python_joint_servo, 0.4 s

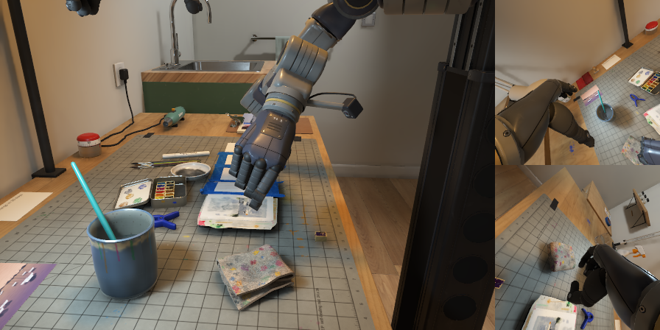R joints 0 39 -86 112 16 -78 14, 264 149 93, 28 -4 -96, 16 99 1, 18, tips 17 24 106, 17 70 108, 6 43 74, -10 40 66, -21 39 59. L joints 71 101 -50 121 91 -96 53, 390 233 374, 0 0 -100, -100 0 0, 96, tips 15 12 123, 21 -106 124, 4 -106 125, -13 -107 122, -28 -104 102. Torso joints 547. Camera 237 649 350, 8 -93 -36, -100 -9 0
right.servo_j([-0.007, 0.687, -1.497, 1.955, 0.279, -1.362, 0.243])
right.gripper.move(0.018)
right.move_thumb(0.017, 0.024, 0.106)
right.move_index(0.017, 0.070, 0.108)
right.move_middle(0.006, 0.043, 0.074)
right.move_ring(-0.010, 0.040, 0.066)
right.move_little(-0.021, 0.039, 0.059)
left.servo_j([1.237, 1.754, -0.865, 2.115, 1.584, -1.680, 0.919])
left.gripper.move(0.096)
left.move_thumb(0.015, 0.012, 0.123)
left.move_index(0.021, -0.106, 0.124)
left.move_middle(0.004, -0.106, 0.125)
left.move_ring(-0.013, -0.107, 0.122)
left.move_little(-0.028, -0.104, 0.102)
torso.move(0.547)

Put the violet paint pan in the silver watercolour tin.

right.servo_j([0.285, 0.557, -1.776, 2.059, 0.393, -1.258, 0.167])
right.move_thumb(0.017, 0.023, 0.106)
left.servo_j([1.237, 1.753, -0.868, 2.116, 1.581, -1.679, 0.919])
